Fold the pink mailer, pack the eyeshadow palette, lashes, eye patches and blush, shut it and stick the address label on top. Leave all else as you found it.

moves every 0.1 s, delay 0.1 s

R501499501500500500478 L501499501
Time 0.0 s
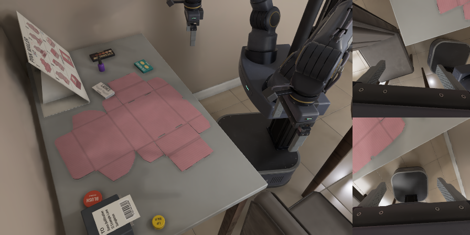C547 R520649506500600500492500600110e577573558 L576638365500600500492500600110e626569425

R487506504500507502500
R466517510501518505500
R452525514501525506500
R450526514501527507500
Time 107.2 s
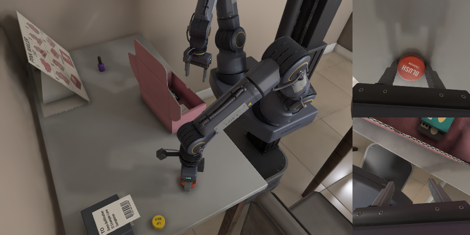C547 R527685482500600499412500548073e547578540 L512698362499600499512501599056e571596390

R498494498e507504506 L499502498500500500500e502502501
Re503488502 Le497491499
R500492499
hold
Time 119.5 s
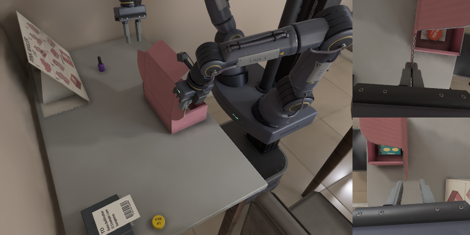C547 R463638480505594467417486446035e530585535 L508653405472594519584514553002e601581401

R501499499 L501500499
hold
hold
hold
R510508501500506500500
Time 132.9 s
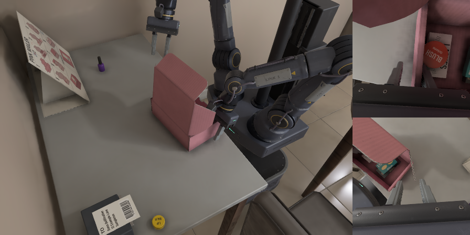C547 R488640461484591462402490518035e548604540 L536692406475595482442500581035e621603407

L493496505
L506479507
L520461509
L523451508
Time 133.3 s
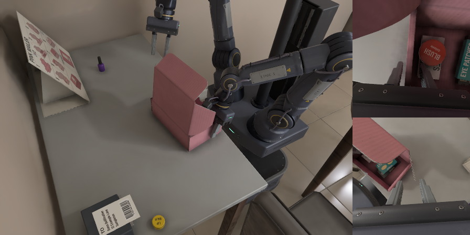C547 R488640461484591462402491518035e548604540 L534689409475595481442500581035e621603407

L518449506500502500500e523513476
R500500500 L510454501498509500500e514511480
L504457496497518501500
L499460491496522502500
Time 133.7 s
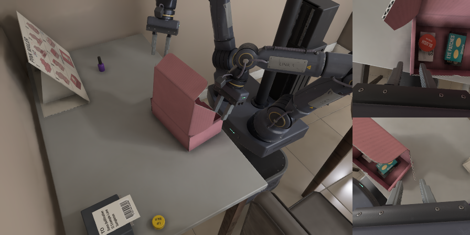C547 R488640460484591462402490517035e548604540 L542667411472594482447501585035e632609396

L496461488496524502500
L493466484496524502500
L490471479496524503500
L487475473495525503500
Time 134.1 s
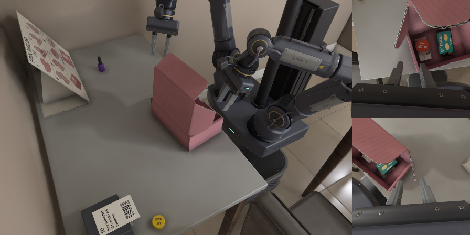C547 R488640460484591462402490518035e548604540 L540651406464593489480504598035e635612392

L486480473495523502500
L491489482497514501500
L497496494499505501500
hold
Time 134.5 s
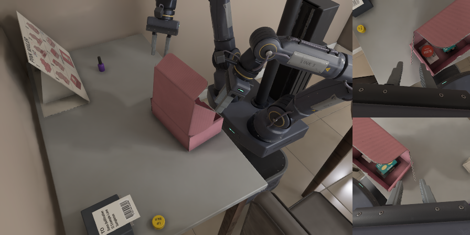C547 R488640460484591462402490518035e548604540 L535642395459591496510509599035e634611394

hold
hold
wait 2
L500499502
hold
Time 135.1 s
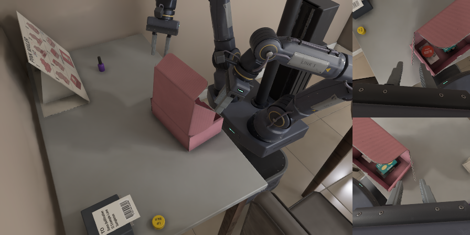C547 R488640460484591462402490518035e548604540 L534642395459591496511510599035e634611394

hold
L501500501
hold
R498504499501497500500 L499504500
R494511497502492501500 L495513499
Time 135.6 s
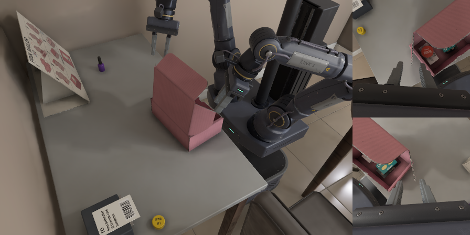C547 R488640460484591462402490518035e548604540 L534642396459591496511510599035e634610394

R492521493501492501500 L491520499500501500500
R493530489500496500500 L490522500
R496528490500499500465 L493519500500500500465
R499516494 L496511500
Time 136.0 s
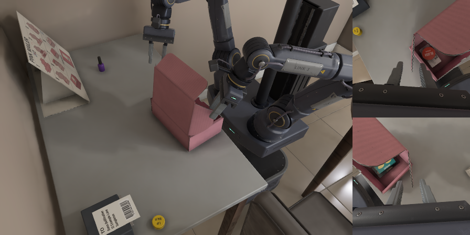C547 R485649457487592462401490508035e545604537 L531650395459591496512509599035e632609396

R501506498 L498505500
hold
hold
hold
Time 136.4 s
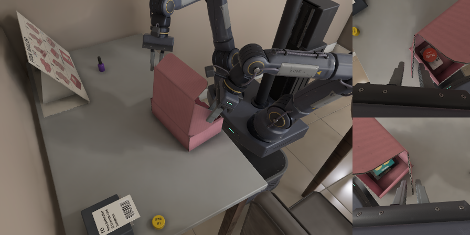C547 R484654455487592462401490508004e544604536 L529654395459591496512510599015e631608397

R503500504499506500500 L499500506500496501500
R507500510498518500500 L495501514501489502500
R510501514497526500500 L493501521501485503500
R510501514496527500500 L492501522501484503500
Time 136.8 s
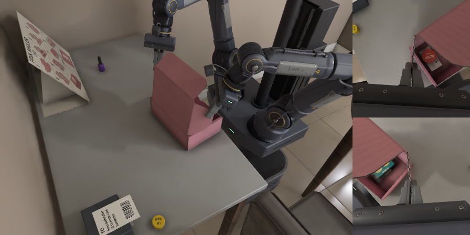C547 R486654457483591462403490521002e547604539 L528654398458590493503509600002e631608398

R510501513496528500500 L490501522501483503500
R509501510496527499500 L490501521502484503500
R508501509496528499500 L490502522502484503500
R508501508495528500500 L490501522502484504500
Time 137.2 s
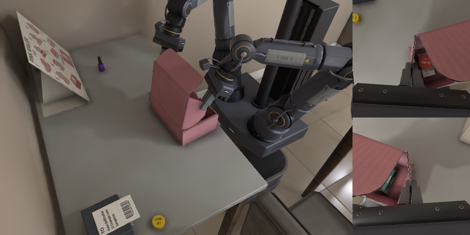C547 R489655463468589467421494560002e554605546 L524655407456588485477506597002e627605403

R507501508495528500500 L489501522502483504500
R506500506495527499500 L488501521503484503500
R505500503497522500500 L490501517501487502500e486493524
R504500500500511501500 L495501510499493500500
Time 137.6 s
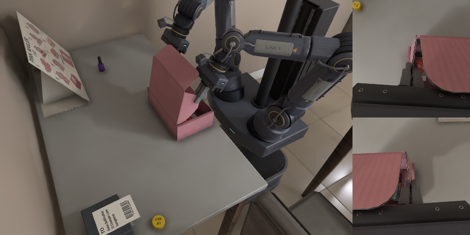C547 R492655466457587475452502588003e557605548 L519655416455587478454498589003e621602409

R504499498503504501500
R503499497
hold
R505501499502500504500 L503502505495499501500
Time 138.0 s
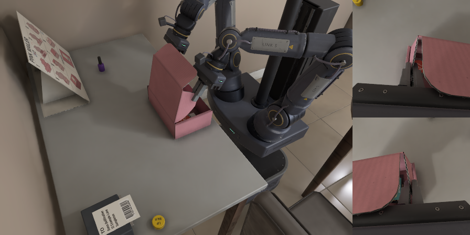C547 R492655467456586477461505592003e557605549 L518655417455586478449496586003e620602412

R508505502500500508500 L508505506493499505500
R510507504498500511500 L510508507492499508500
R510509504498501513500 L510510507491498510500
R510510504497502513500 L509511507491498510500
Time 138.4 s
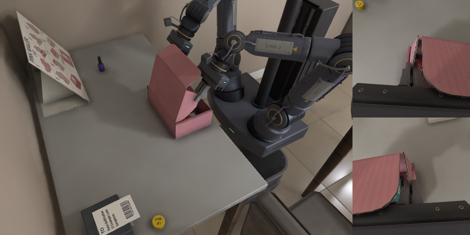C547 R494658468448580472459505591003e562607554 L520657419447580473449495586003e624604407

R510511503497502513500 L509512506491499510500
R509511502497502513500 L508512505491498510500
R508512502497502513500 L507513505491498510500
R507512502497502512500 L507513505492498510500
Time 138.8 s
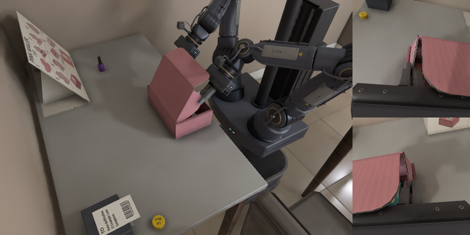C547 R498662470433566465458506591003e569610561 L523662421433565465450494586003e627606400

R507512502497502512500 L506514504492498510500
R505510501498502509500 L505511504493498507500
hold
R501501499502503500500 L501503501498497499500
